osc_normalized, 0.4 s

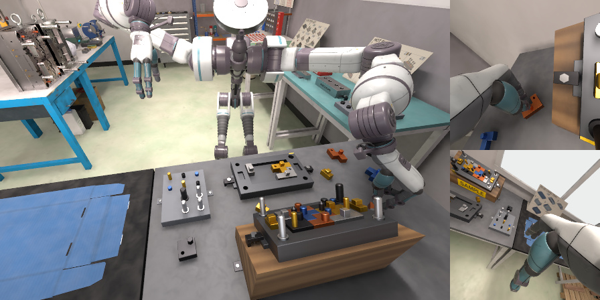R 551 -338 284, 0 0 -100, 100 0 0, 119, tips 21 -14 152, 30 130 154, 6 130 155. L 916 387 76, 1 1 -100, -58 -81 -2, 0, tips 21 -49 154, 25 -67 155, 8 -45 90. Base. Camera 1270 -65 573, -77 -1 -64, 0 100 -1

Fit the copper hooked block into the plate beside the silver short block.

[0.000, 0.000, 0.000, 0.000, 0.000, 0.000, -1.00, 0.000, 0.000, 0.000, 0.000, 0.000, 0.000, 0.000, 0.000, 0.000, -0.015, 0.011, -0.028, -0.005, 0.003, -0.202, 0.91, 0.003, 0.077, 0.007, -0.007, -0.081, 0.003, 0.007, -0.061, 0.017, 0.000, 0.000, 0.000]
